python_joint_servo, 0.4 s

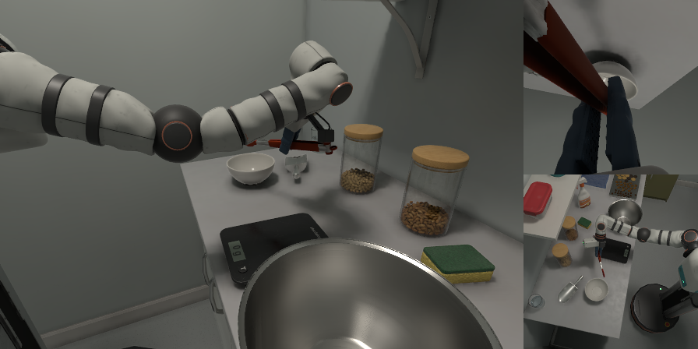R joints 59 24 47 -138 108 65, 564 -209 172, 10 46 -88, -94 -24 -23, 11. Torso joints 857. Camera 159 -681 390, 52 74 -42, 81 -59 -3
arm.servo_j([1.032, 0.413, 0.826, -2.412, 1.881, 1.138])
arm.gripper.move(0.011)
torso.move(0.857)

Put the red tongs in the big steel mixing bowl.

arm.servo_j([1.177, 0.596, 0.662, -2.464, 1.921, 0.650])
arm.gripper.move(0.000)
